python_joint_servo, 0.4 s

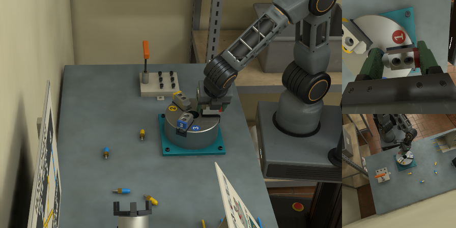R joints -33 3 124 -24 67 128, 358 111 116, 6 -41 -91, -99 -13 0, 63. Torso joints 442. Base. Camera 469 1470 1162, 0 -78 -63, -100 -4 5
arm.servo_j([-0.582, 0.045, 2.161, -0.425, 1.165, 2.237])
arm.gripper.move(0.063)
torso.move(0.442)
base.move(0.000, 0.000, 0.000)

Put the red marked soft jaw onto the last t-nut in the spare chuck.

arm.servo_j([-0.582, 0.052, 2.166, -0.427, 1.153, 2.240])
arm.gripper.move(0.053)
